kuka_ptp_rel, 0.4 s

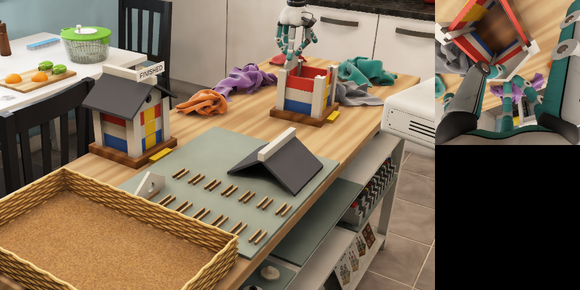R joints 13 51 66 0 62 -32, 724 -158 208, 1 0 -100, 95 31 1, 20, tips 0 -18 147, 112 -36 130, 10 14 146, -11 14 146, -112 -37 129. Torso joints 807. Base. Camera -343 1144 696, 66 -60 -45, -67 -74 1

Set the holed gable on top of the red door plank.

PTP_REL {A1 -2.52, A2 -4.25, A3 3.54, A4 -0.06, A5 0.71, A6 2.55}
GRIP(24.1)
SET_thumb({thumb_x 0.0, thumb_y -2.1, thumb_z 0.0})
SET_index({index_x 0.6, index_y 0.4, index_z -1.1})
SET_middle({middle_x 2.2, middle_y 2.1, middle_z -0.5})
SET_ring({ring_x -1.0, ring_y 1.8, ring_z 0.0})
